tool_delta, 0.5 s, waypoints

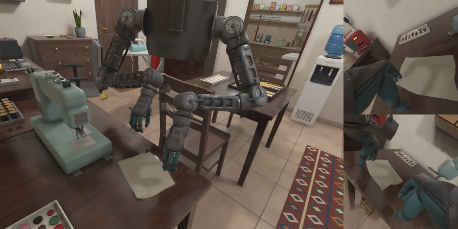R -89 435 677, 5 100 0, -47 3 -88, 31, tips 14 24 124, 21 70 125, 4 71 125, -12 71 122. L 31 462 510, -1 100 4, 24 -3 97, 68, tips 15 -6 125, 21 -89 126, 4 -88 125, -12 -90 122. Camera 512, 4 47 88, 100 -8 0

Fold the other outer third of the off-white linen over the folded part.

R544534527505501500504t501498500i500502500m500501500r500502500 L473498506493499561475t500488500i500514500m500511500r500513500
